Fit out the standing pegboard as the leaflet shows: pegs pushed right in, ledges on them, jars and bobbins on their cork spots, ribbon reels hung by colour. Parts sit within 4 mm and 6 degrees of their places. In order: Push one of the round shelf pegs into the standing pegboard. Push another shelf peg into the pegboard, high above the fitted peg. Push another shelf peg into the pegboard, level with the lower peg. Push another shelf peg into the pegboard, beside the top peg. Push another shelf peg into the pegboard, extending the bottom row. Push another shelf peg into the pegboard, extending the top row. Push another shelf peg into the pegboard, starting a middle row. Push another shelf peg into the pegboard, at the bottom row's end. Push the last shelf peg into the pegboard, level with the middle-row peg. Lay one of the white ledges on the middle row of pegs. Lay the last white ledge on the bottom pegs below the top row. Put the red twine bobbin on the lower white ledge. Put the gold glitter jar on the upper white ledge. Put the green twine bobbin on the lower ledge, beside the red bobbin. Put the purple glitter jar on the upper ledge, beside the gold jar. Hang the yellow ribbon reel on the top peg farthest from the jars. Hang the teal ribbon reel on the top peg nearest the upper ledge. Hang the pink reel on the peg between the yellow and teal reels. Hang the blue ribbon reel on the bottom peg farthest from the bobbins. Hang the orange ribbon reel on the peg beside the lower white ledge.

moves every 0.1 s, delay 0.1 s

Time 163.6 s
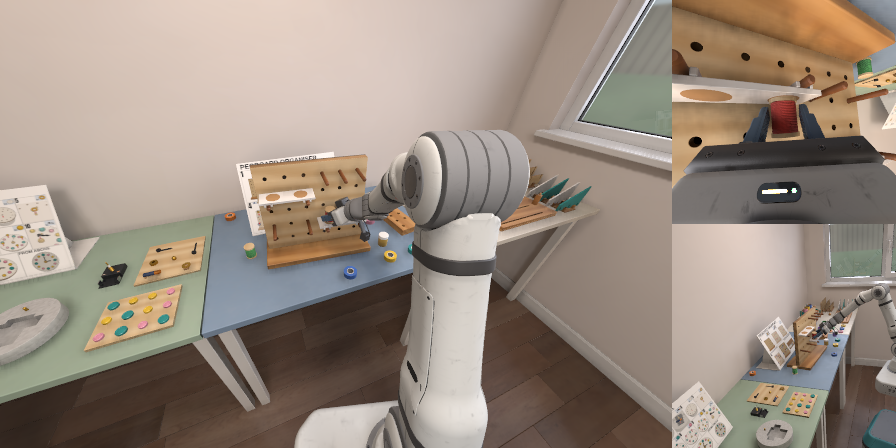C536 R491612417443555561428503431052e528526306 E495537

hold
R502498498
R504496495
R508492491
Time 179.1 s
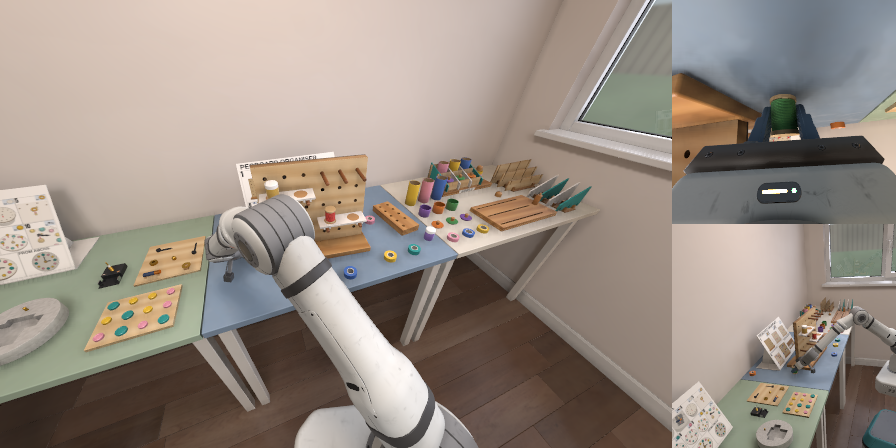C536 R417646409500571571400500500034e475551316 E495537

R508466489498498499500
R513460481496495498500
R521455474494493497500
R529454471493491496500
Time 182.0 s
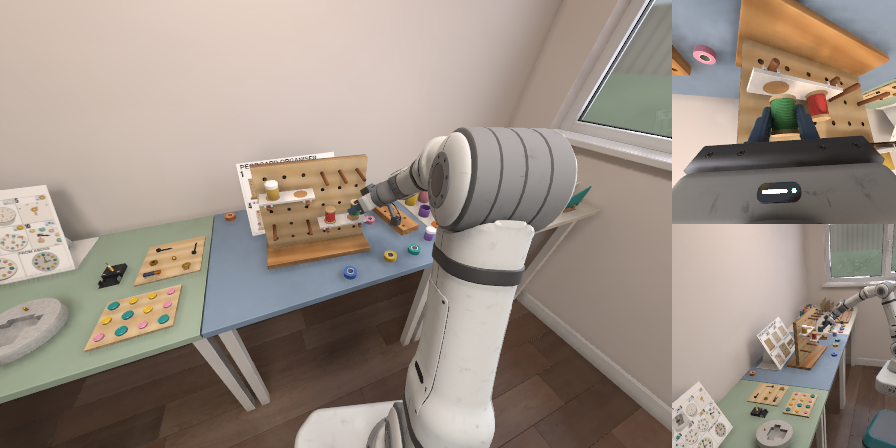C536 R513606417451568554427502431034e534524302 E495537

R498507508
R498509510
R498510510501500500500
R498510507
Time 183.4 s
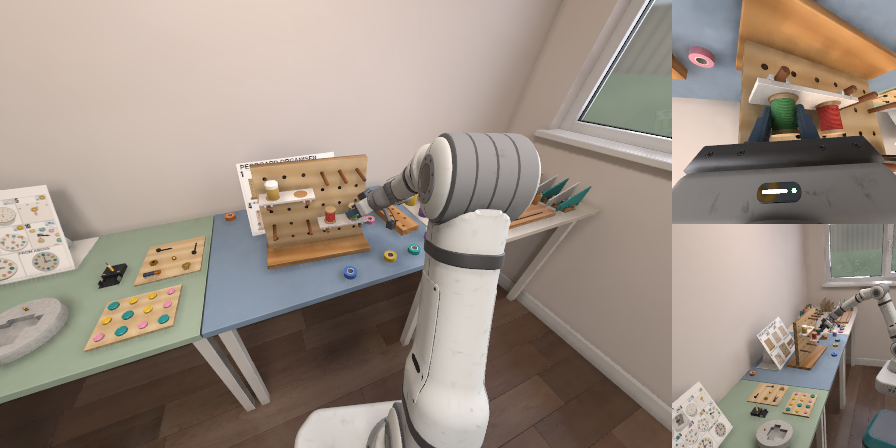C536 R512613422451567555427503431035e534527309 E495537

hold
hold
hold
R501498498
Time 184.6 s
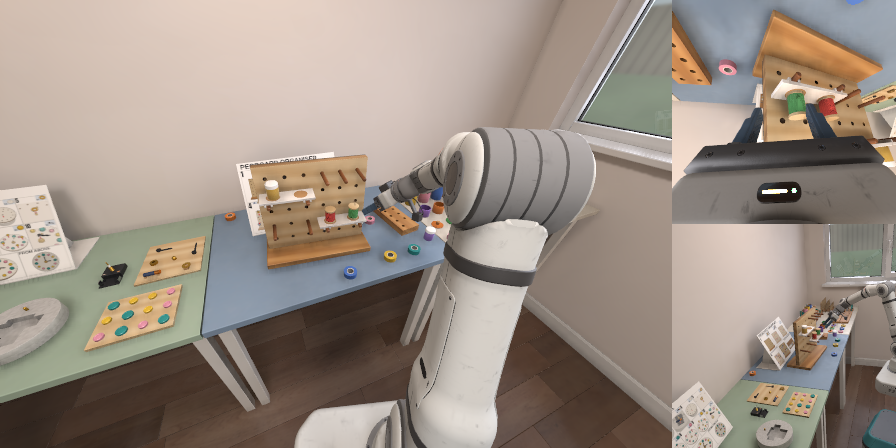C536 R534603415452574547428498430062e541525304 E495537

R563512515495500498500
R562516518496499498500
R561519520497499498500
R559521521498500497500
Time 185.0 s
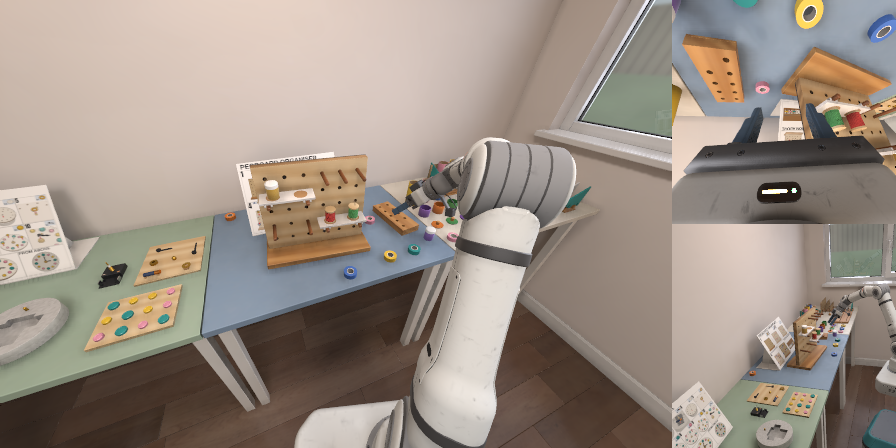C536 R565611423453578541429495430062e553534317 E495537

R558523521499500497500
R556527521499500497500
R552533521500500497500
R542535517501500496500
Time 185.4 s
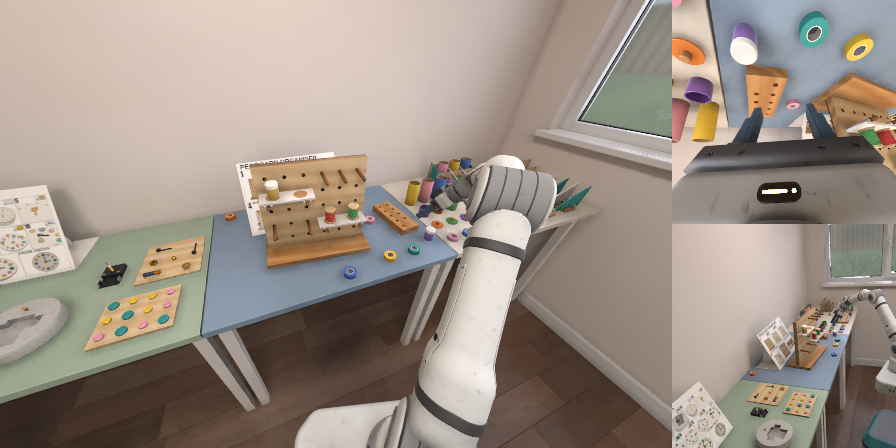C536 R586622431456581540429497429062e567549330 E495537

R529534511501500497500
R516527506501500498500
R507518503
R501509501
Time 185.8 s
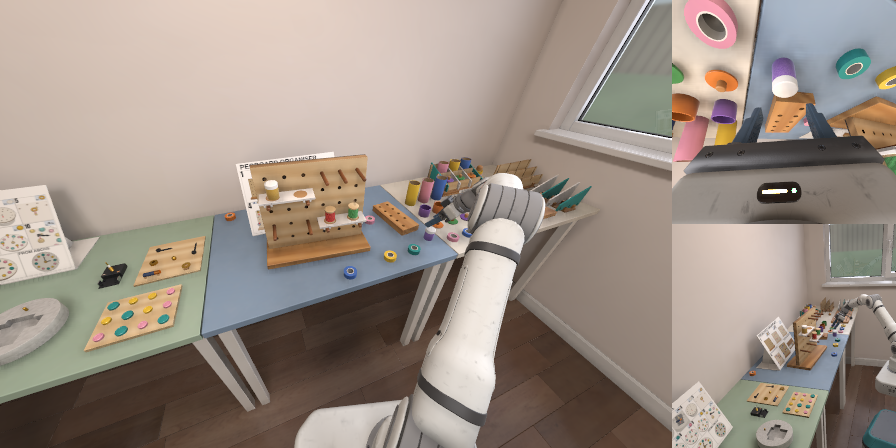C536 R595634434458581540429499429062e572557335 E495537

R500503500500501499500
hold
hold
hold
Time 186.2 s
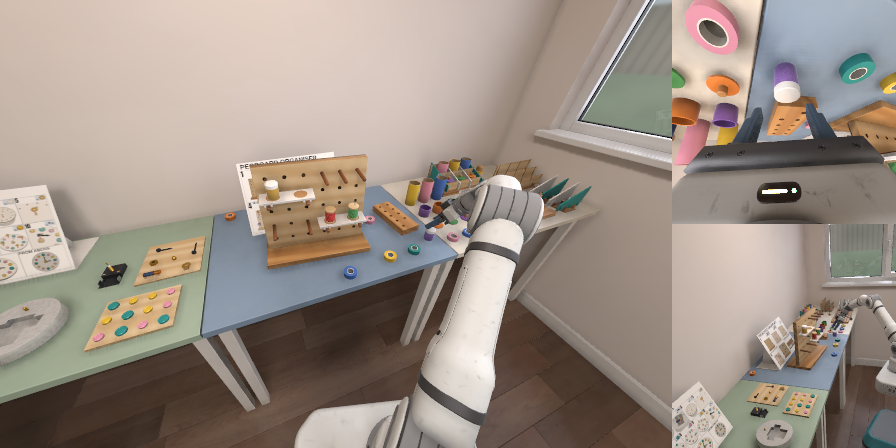C536 R595635434459582541429500430062e572557335 E495537

hold
R499502498
R499505496
R499510495
R499515496
R499519498
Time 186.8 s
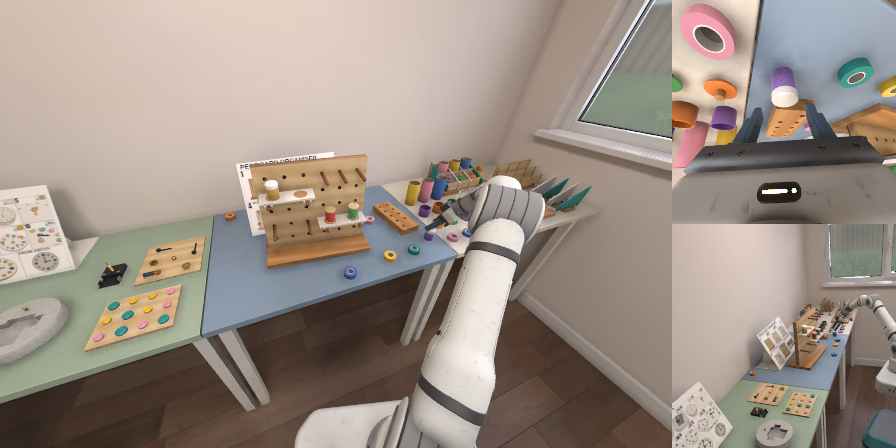C536 R594638432459582541429500430062e572557335 E495537

R500521499
R500519499
R500515499
R500509500
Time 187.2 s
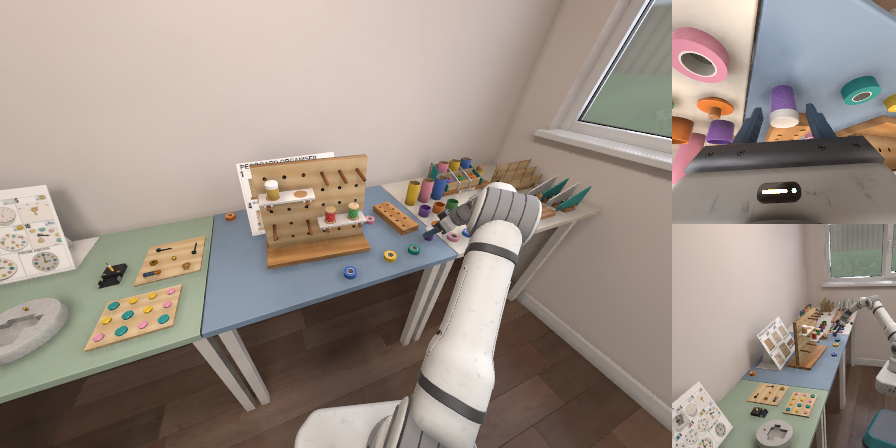C536 R594646432459582541429500430062e573560336 E495537

R500505500
hold
hold
R500500500500499500460
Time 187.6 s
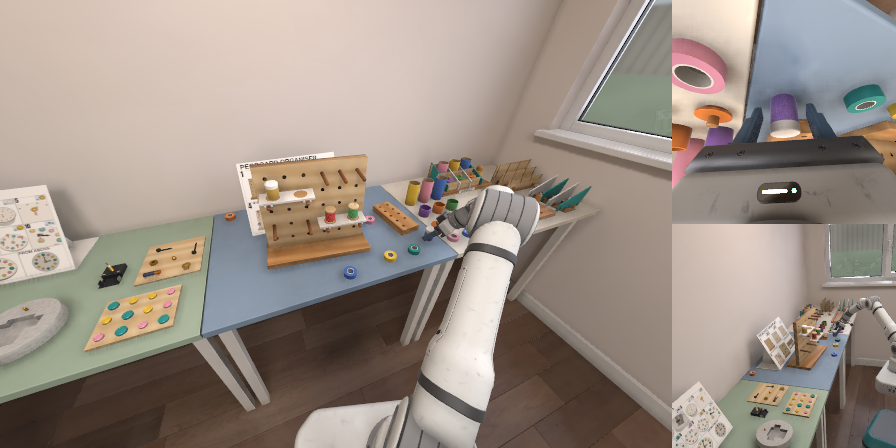C536 R594648432459582541429500430062e574560337 E495537

R500500500500499500460
R500500500500500500460
R500499500500501500460
R500499500500500500460
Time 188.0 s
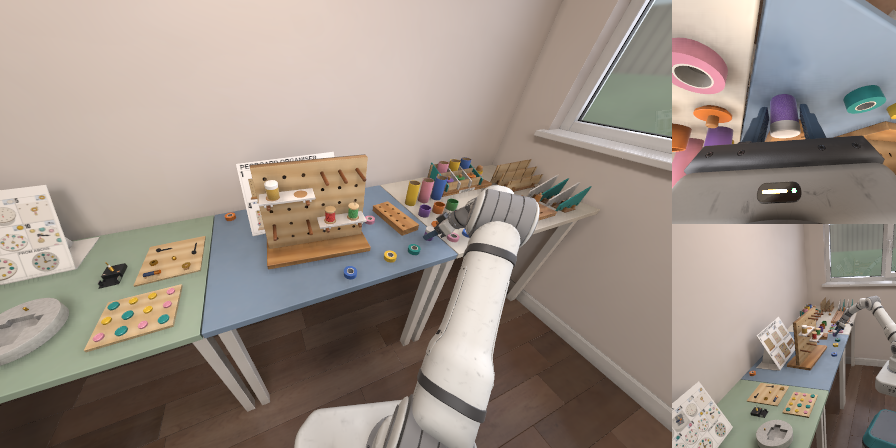C536 R594648432459582541429500430039e574560337 E495537

R500500500500500500490
R500500500500500500490
R500500499500500500490
hold
hold
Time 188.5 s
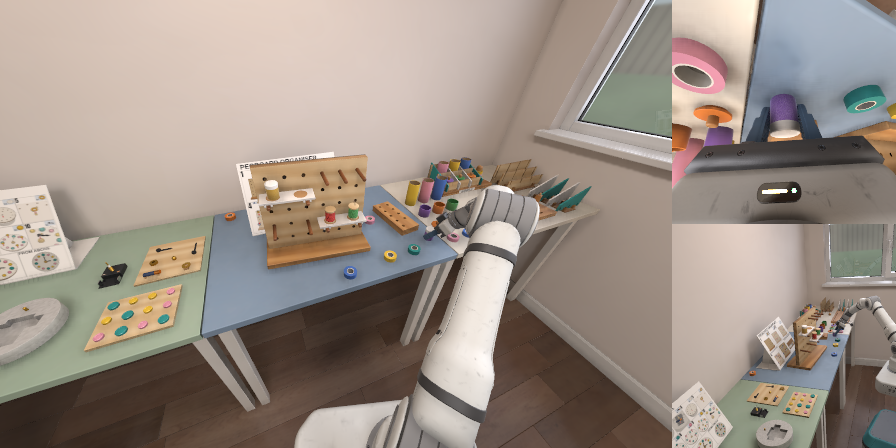C536 R594648432459582541429500429038e574560337 E495537

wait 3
R500496500
R499491500
R499482500
R497475499500502499500
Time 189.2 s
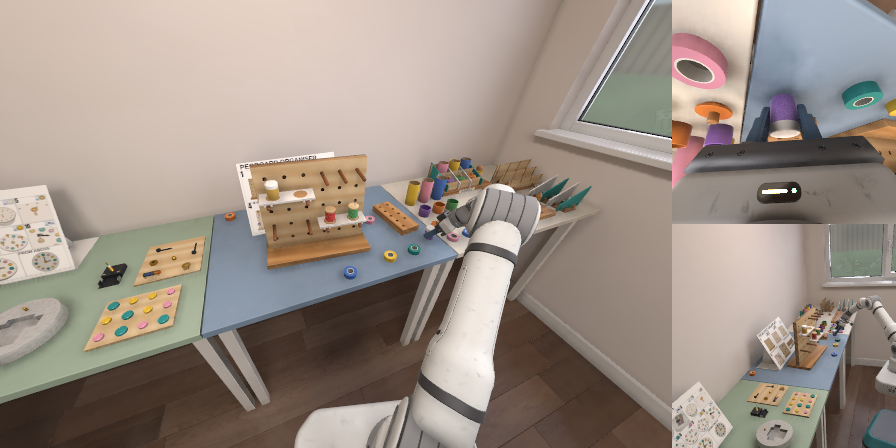C536 R594645432459582541429500429038e573559336 E495537

R489468495501504498500
R479463490501506498500
R469461485500507498500
R460463481500507498500
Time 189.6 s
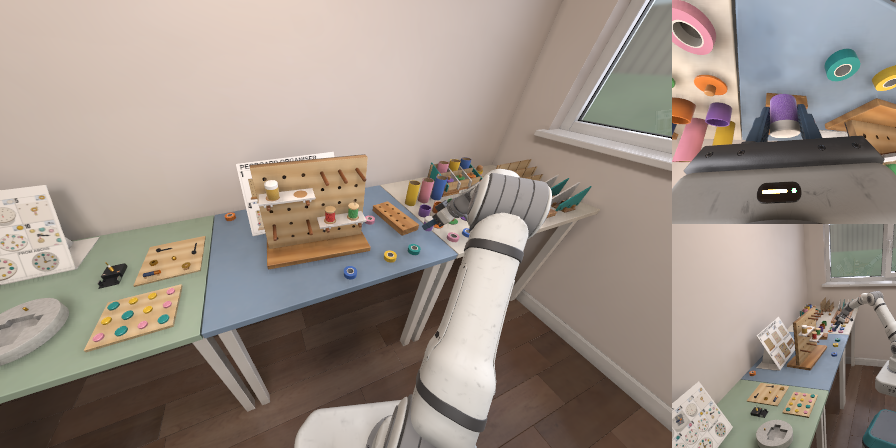C536 R586630428465582545423502436038e564545327 E495537

R453465478500506498500
R451467476500504498500
R451469476500503499500
R450470477501503500500
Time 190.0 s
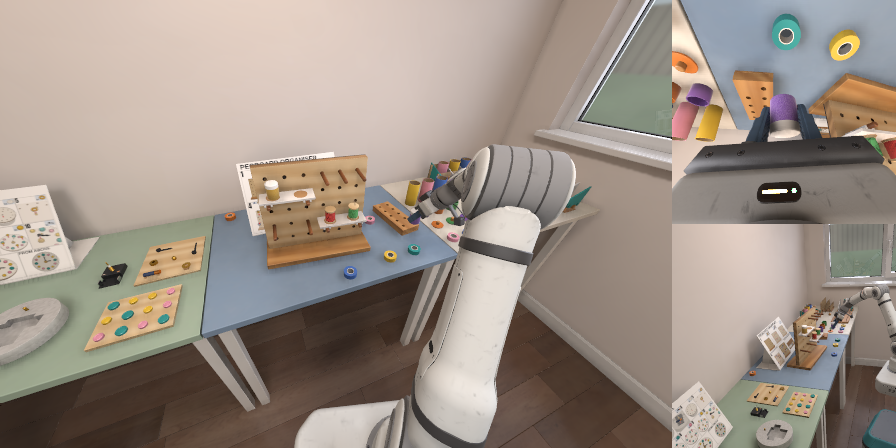C536 R562614417471583548418505442038e549530311 E495537

R449469477501503500500
R449469477500502500500
R450470478500502500500
R449470478500502501500
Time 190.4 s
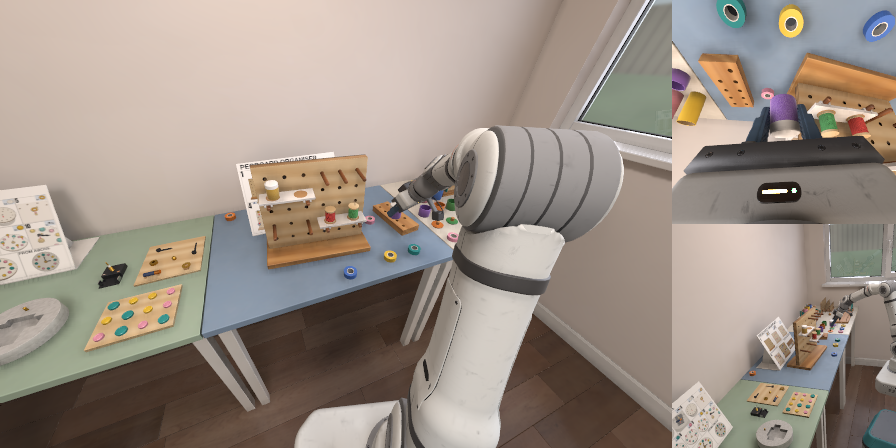C536 R542602409474583550416506446038e537522295 E495537

R448469479500502501500
R449469480500502501500
R448470482
R447470483500501501500
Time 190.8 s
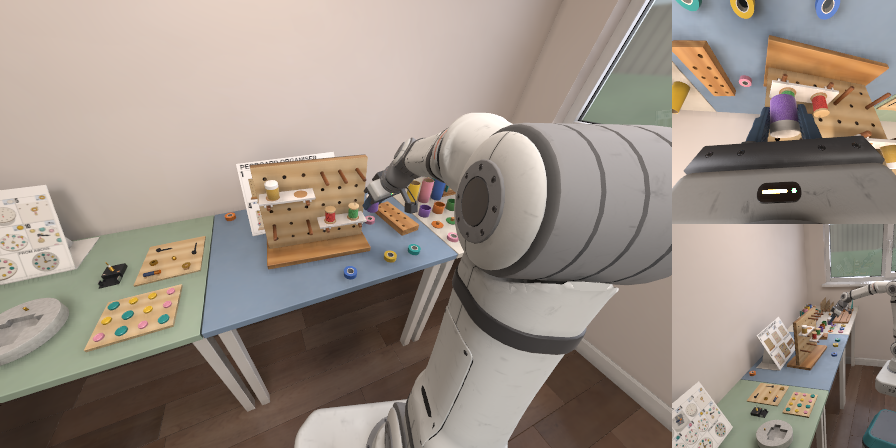C536 R520589400475582551415506448038e531519280 E495537

R446470485501501501500
R445470488501501501500
R444472493500501502500
R443477498500501503500
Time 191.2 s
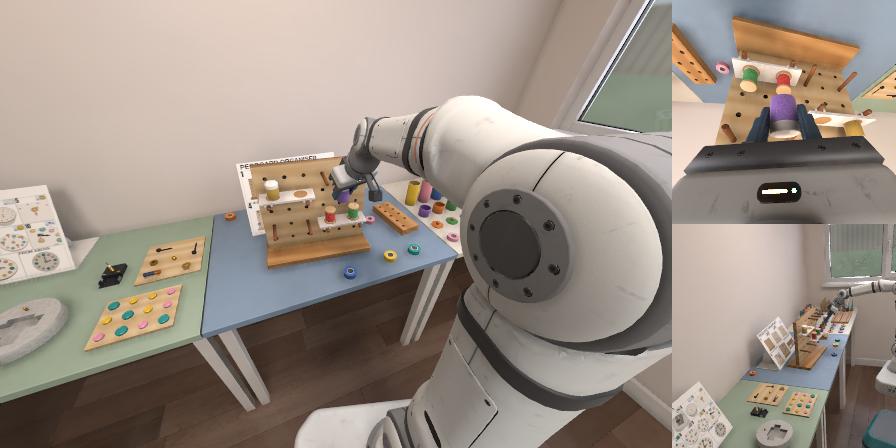C536 R496576395475581552413505450038e529518274 E495537

R444484508501501503500
R448492517501501503500
R460502523500500503500
R473509523
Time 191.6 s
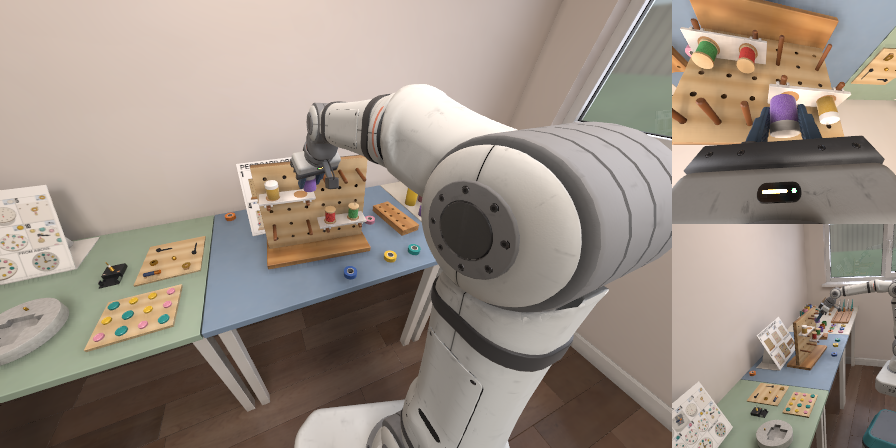C536 R474572401472580553412502452038e524519283 E495537

R486510517
R495508510501500501500
R500503504
hold
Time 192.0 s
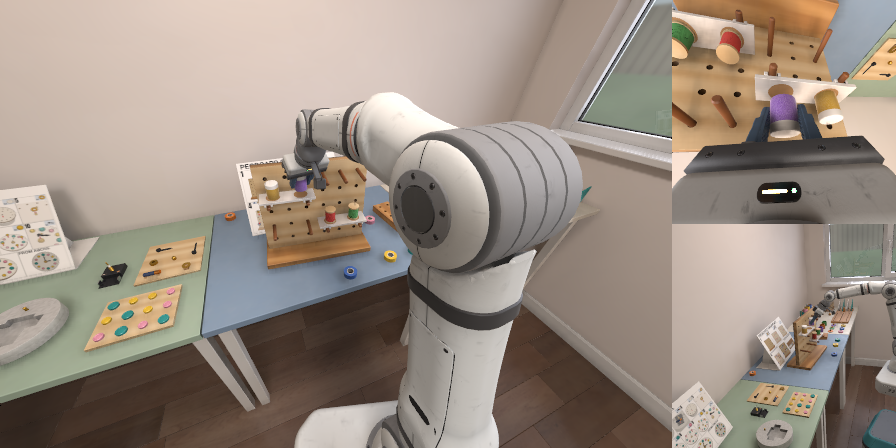C536 R470576406471579554413501451038e522521289 E495537

hold
R500500500
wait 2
R499502502
R499504504
R498507507
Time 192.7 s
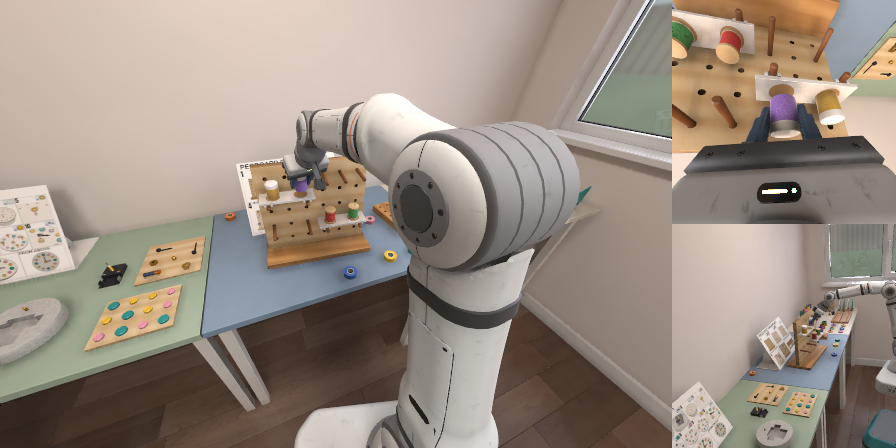C536 R470576407471579554413501451038e521521290 E495537

R498509508
R498510508
R498509507
R499507504
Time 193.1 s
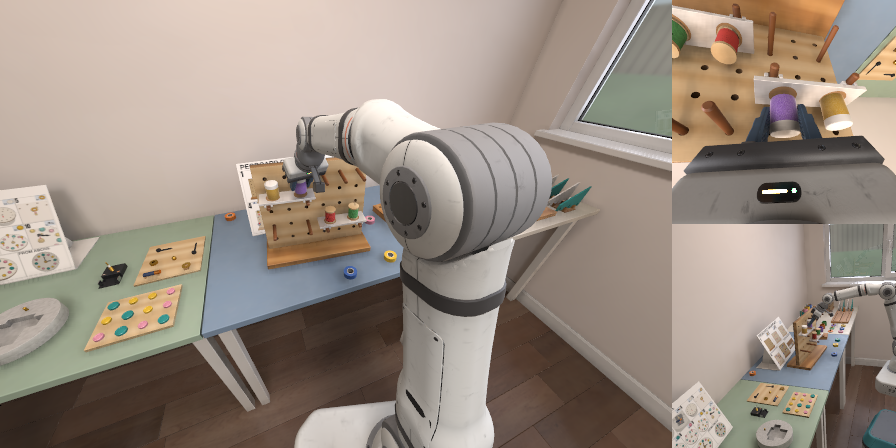C536 R469580410471579554413501451038e520522293 E495537

R500506501
R500504500
R500502500
hold
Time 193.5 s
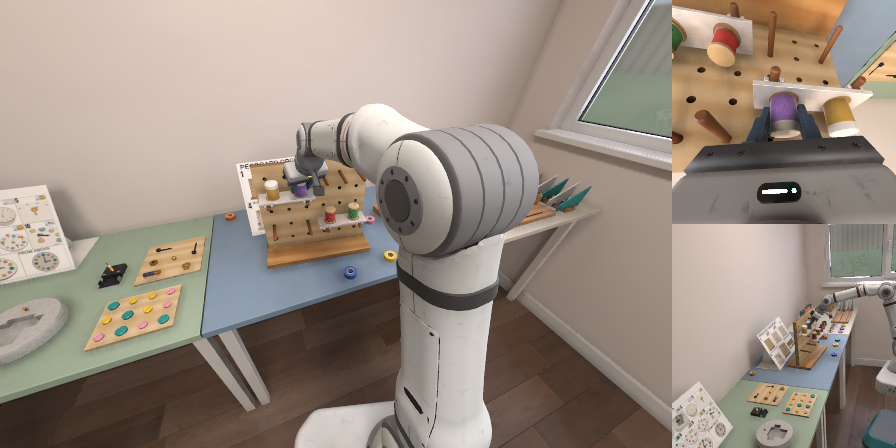C536 R469583411471579554413501451038e520522294 E495537

hold
hold
R500501500500500500516
hold
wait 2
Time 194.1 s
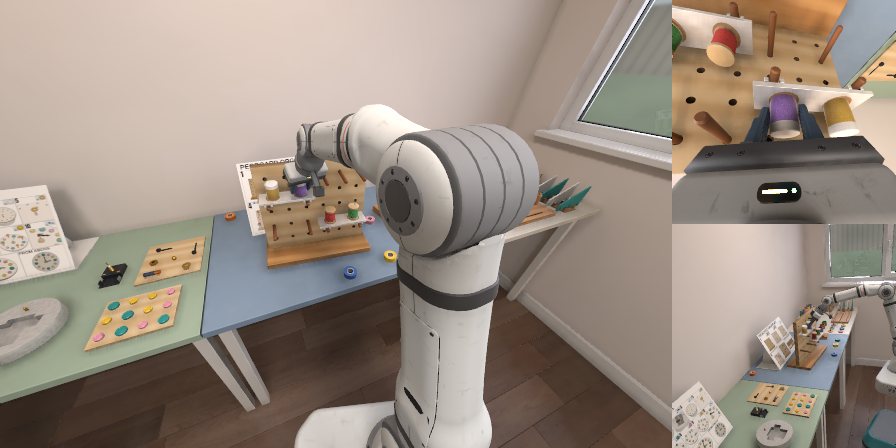C536 R469583411471579554413501451050e520522294 E495537

hold
hold
R501497499
R502493496
R504487491
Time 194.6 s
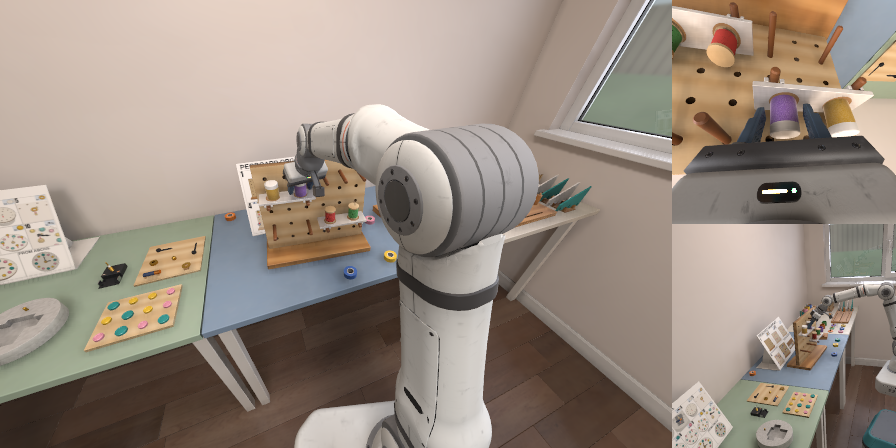C536 R469582411471579554413501451054e520522293 E495537

R507480486
R513476482499500499512
R521476479498501497500
R531483477496501494500
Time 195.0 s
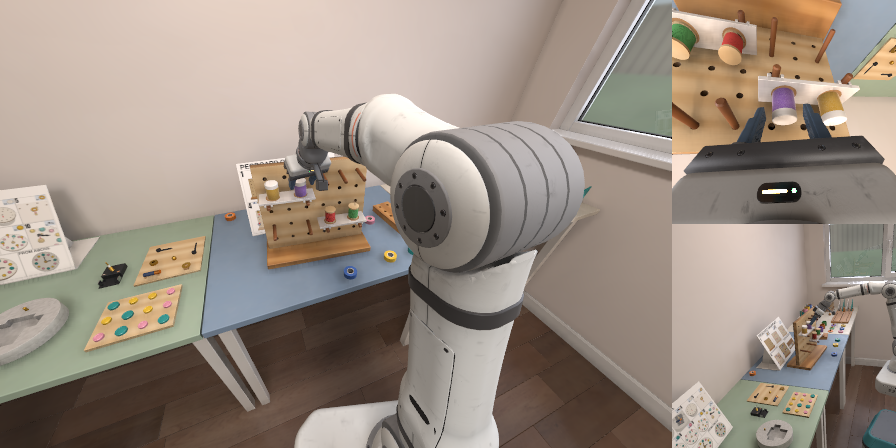C536 R474574404472580553413502452054e524520285 E495537

R542496477494502492500
R550512482492503491500
R553526489491503491500
R552536496490503492500
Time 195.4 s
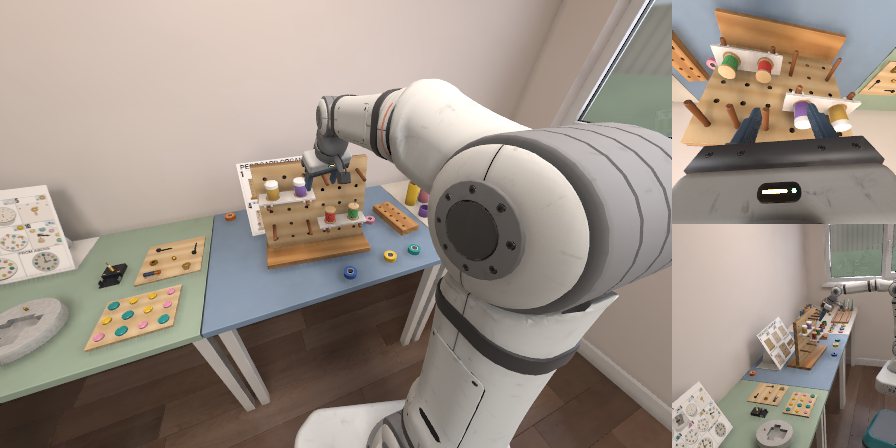C536 R492574396483587546411507454066e528519279 E495537

R551540500490504493500
R551542503489505493500
R550542505488505494500
R549542507486506495500
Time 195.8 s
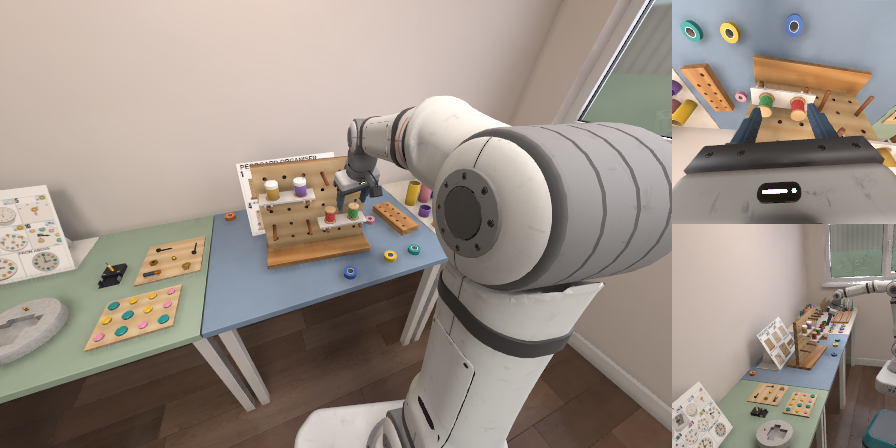C536 R514592396494594533410509458066e529520287 E495537

R548541509485506495500
R545542511483507495500
R542544512481507495500
R538546513480507495500
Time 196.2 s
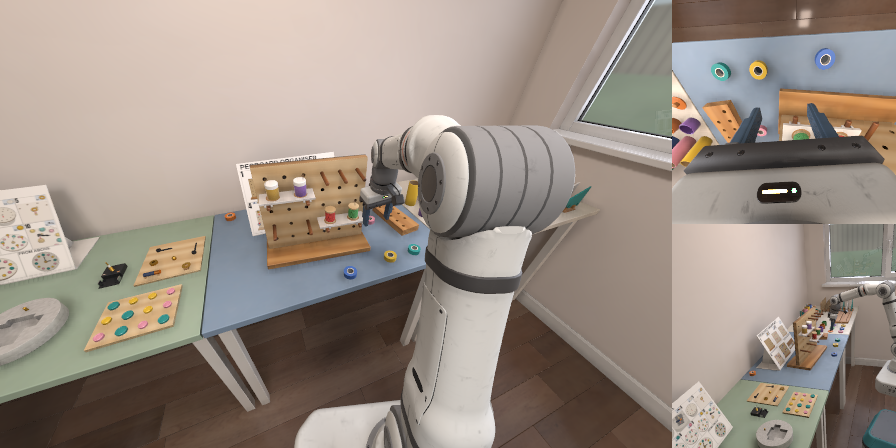C536 R535610399503600509406506465066e532527308 E495537

R533547513480507496500
R525545510482506497500
R517540506486505498500
R509529502491503499500
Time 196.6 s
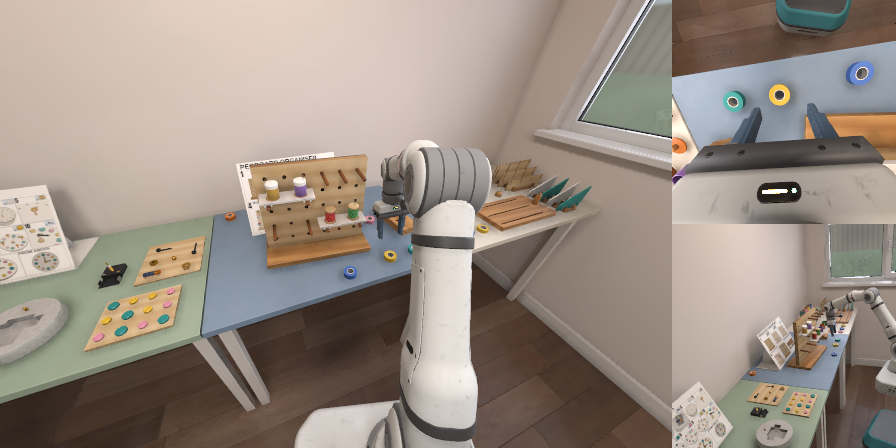C536 R548632404507597478403501474066e536541330 E495537

R504518500
R501508499
R500502499
hold
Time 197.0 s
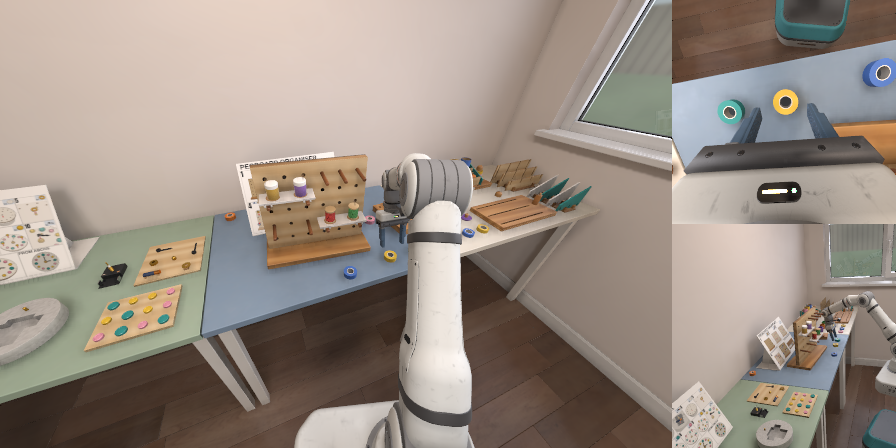C536 R549637404506597475403500475066e537544334 E495537

hold
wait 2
R500503499
R499507498
R499513497
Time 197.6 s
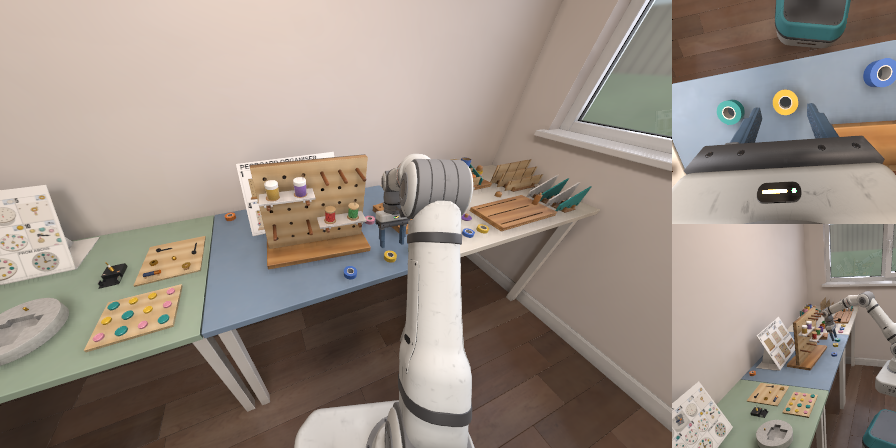C536 R549638404507597475403500475066e537544334 E495537

R500517496
R500519496
R500518497
R500516498
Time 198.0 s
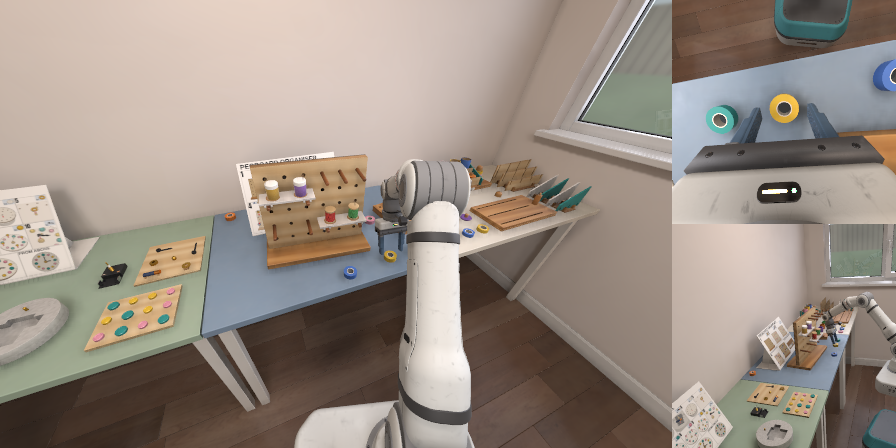C536 R549646403507597475403500475066e537545336 E495537

R501512498
R501508498
R500505499
R500502500
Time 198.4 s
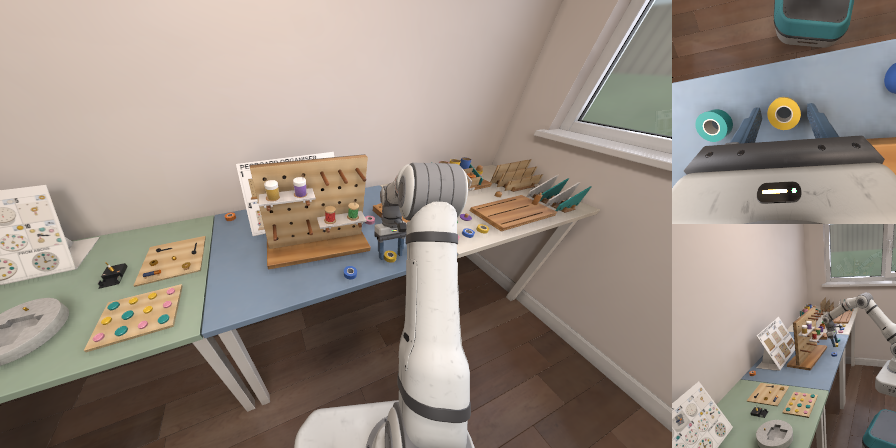C536 R549650402507597475403500475066e537547337 E495537

hold
R500499500500500500460
R500499500500500500460
R500500500500500500460
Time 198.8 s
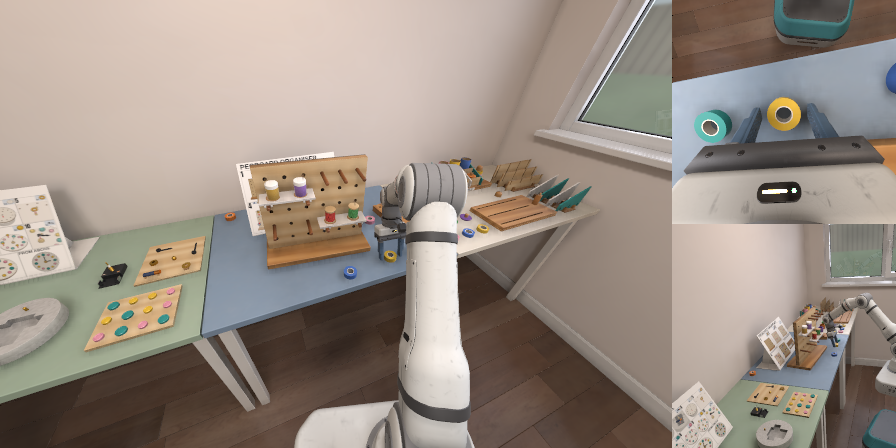C536 R549650402507597475403500475053e537547337 E495537

R500500500500500500460
R500500500500500500460
R500500500500500500490
R500500500500500500490
R500500500500500500490
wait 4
R500496500
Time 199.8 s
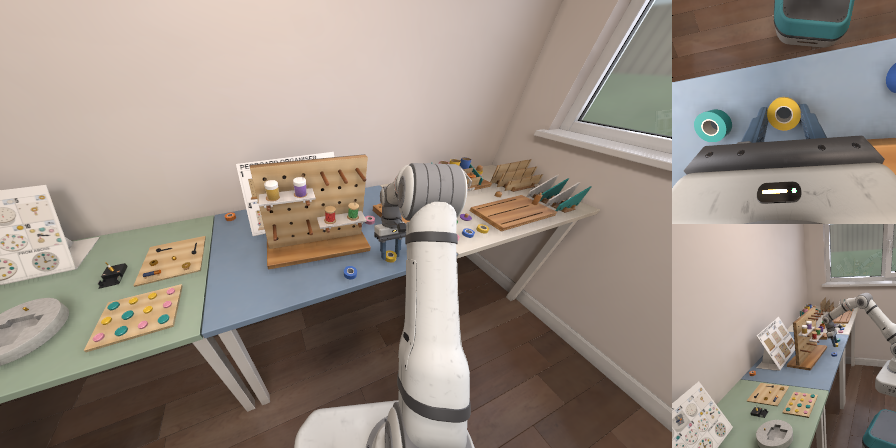C536 R549650402507597475403500475046e537547337 E495537

R500491500
R500483500501500501500
R499479500503500502500
R498477501509501504500
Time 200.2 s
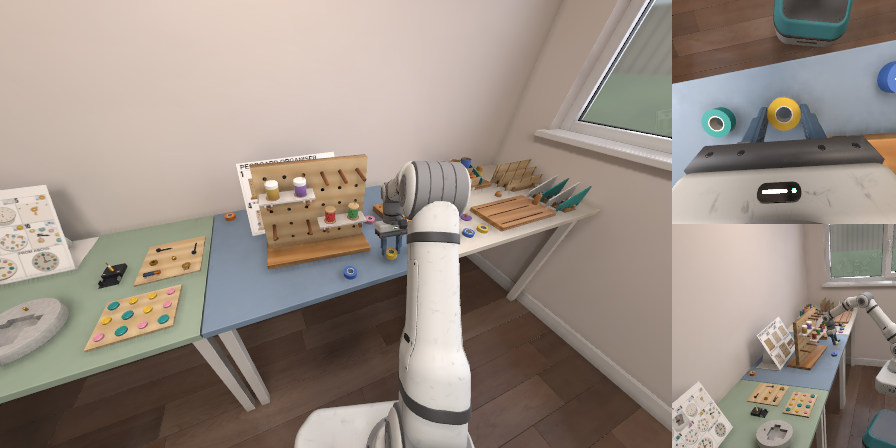C536 R549644402505597477403499475046e537544334 E495537

R497478501514502506500
R495478500519502509500
R492478500523502511500
R490475499524503511500
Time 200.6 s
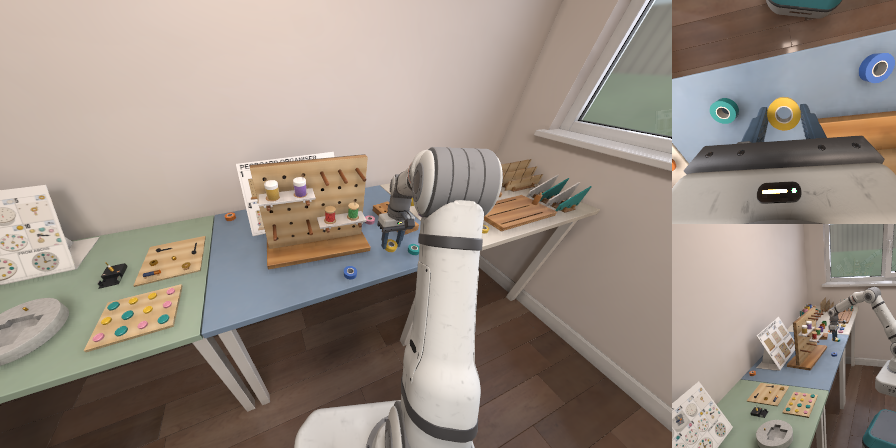C536 R546633403491599509403493477046e538533319 E495537

R489472498524503511500
R487469496524503511500
R486466494524503512500
R485463492524503511500
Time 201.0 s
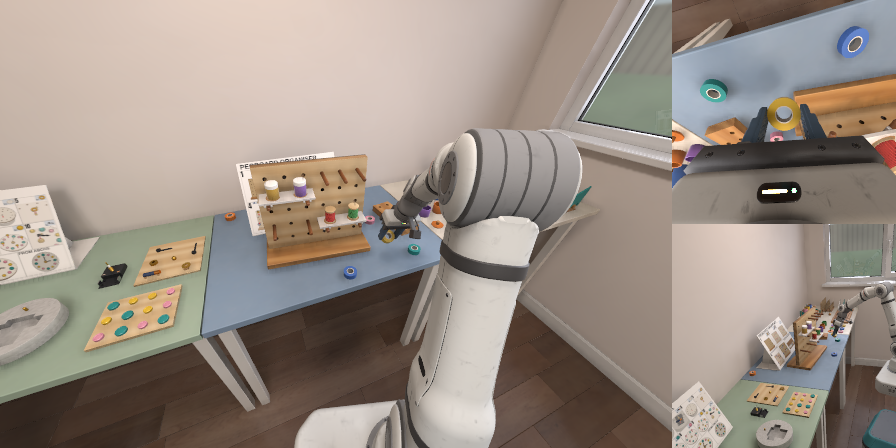C536 R541621401478589540404486477046e537523299 E495537

R485461491524504511500
R483458490524504511500
R482456490524504511500
R482453492524505511500
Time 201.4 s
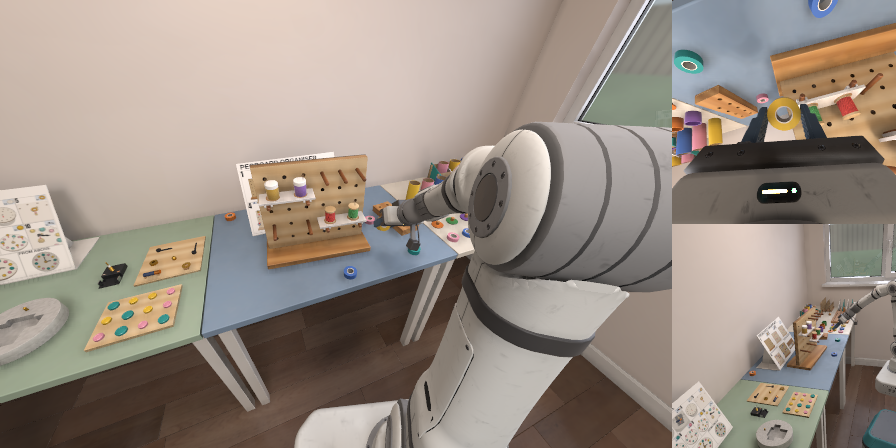C536 R534603397469565569405480477046e533518278 E495537

R481451495524505510500
R480452502524505509500
R481454510522505509500
R484463518518504507500
